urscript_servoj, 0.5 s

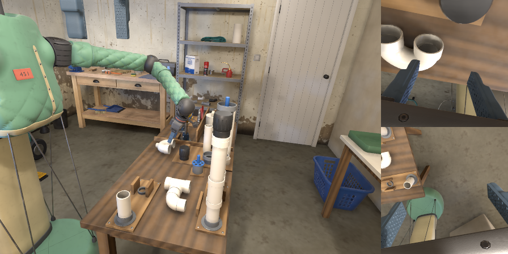R joints 135 58 -117 92 -67 101 -149, 758 -463 659, 0 0 -100, 0 -100 0, 110. L joints 79 53 -101 103 94 -87 44, 667 308 125, -37 3 -93, -9 -100 0, 66. Torso joints 765. Base. Camera 946 -785 655, -15 91 -38, 98 18 5
servoj([2.3516, 1.0065, -2.0493, 1.6023, -1.1732, 1.7542, -2.6065]) # right
rq_move(0) # right
servoj([1.3797, 0.9308, -1.7594, 1.8014, 1.6420, -1.5265, 0.7747]) # left
rq_move(103) # left
set_torso([0.765])
set_base([0.000, 0.000, 0.0000])

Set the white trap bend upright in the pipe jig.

servoj([1.3306, 0.9463, -1.7740, 1.7478, 1.6407, -1.5342, 0.7057]) # left
